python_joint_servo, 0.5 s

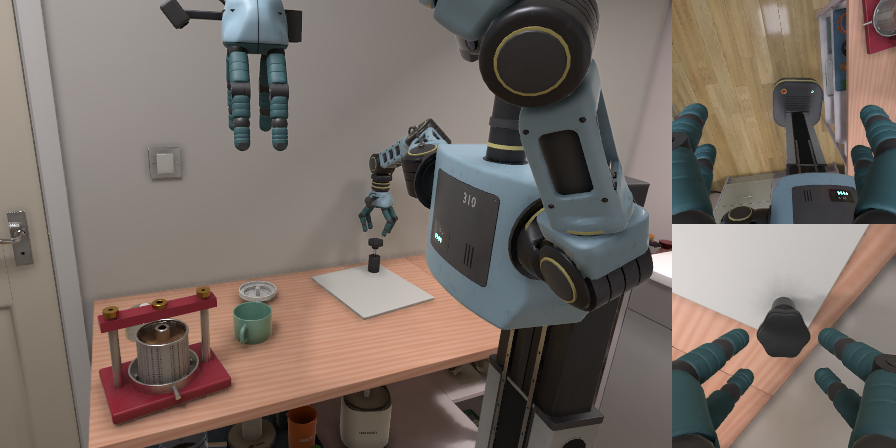R joints 72 120 -120 50 130 -64 -37, -24 -769 962, 0 0 -100, 70 -71 0, 52, tips 19 -34 131, 19 34 131, -19 34 131, -19 -34 131. L joints 153 10 -134 56 -27 109 -58, 456 122 1414, 0 0 -100, 0 -100 0, 112, tips 19 66 131, 19 -66 131, -19 -66 131, -19 66 131. Torso joints 790. Base. Camera 505 669 1490, -25 -91 -32, -97 24 5
right.servo_j([1.252, 2.090, -2.088, 0.867, 2.269, -1.115, -0.644])
right.gripper.move(0.052)
right.move_thumb(0.019, -0.034, 0.131)
right.move_index(0.019, 0.034, 0.131)
right.move_middle(-0.019, 0.034, 0.131)
right.move_ring(-0.019, -0.034, 0.131)
left.servo_j([2.674, 0.169, -2.333, 0.982, -0.470, 1.897, -1.014])
left.gripper.move(0.112)
left.move_thumb(0.019, 0.066, 0.131)
left.move_index(0.019, -0.066, 0.131)
left.move_middle(-0.019, -0.066, 0.131)
left.move_ring(-0.019, 0.066, 0.131)
torso.move(0.790)
base.move(0.000, 0.000, 0.000)

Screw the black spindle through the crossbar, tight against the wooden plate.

right.servo_j([1.276, 2.079, -2.128, 0.871, 2.275, -1.090, -0.607])
